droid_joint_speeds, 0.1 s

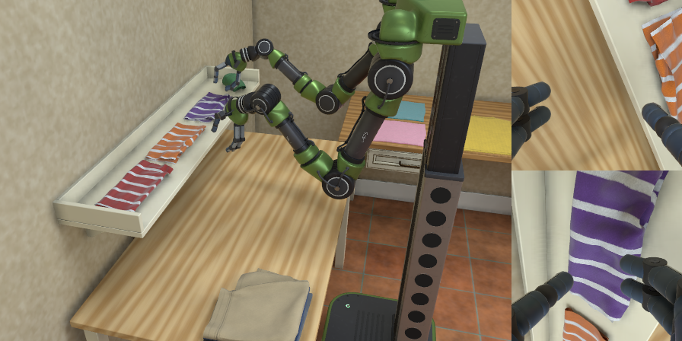R joints 15 31 93 38 -59 148, 773 -307 437, 54 17 -82, -78 -24 -57, 40, tips 0 -29 145, 12 28 147, -12 28 147. L joints 0 12 130 19 -79 152, 599 181 440, 47 -1 -88, 76 -51 41, 79, tips 0 49 146, 12 -47 147, -12 -48 147. Torso joints 777. Base. Camera 78 1555 1182, 25 -82 -51, -96 -27 -2

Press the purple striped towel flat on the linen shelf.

[0.24, 0.24, -0.39, 0.16, -0.02, -0.21, 0.68, 0.000, 0.000, 0.000, 0.000, 0.000, 0.000, 0.000, 0.000, 0.000, 0.06, -0.03, 0.18, 0.09, -0.33, -0.03, 0.37, 0.000, 0.000, 0.000, 0.000, 0.000, 0.000, 0.000, 0.000, 0.000, 0.000, 0.000, 0.000, 0.00]
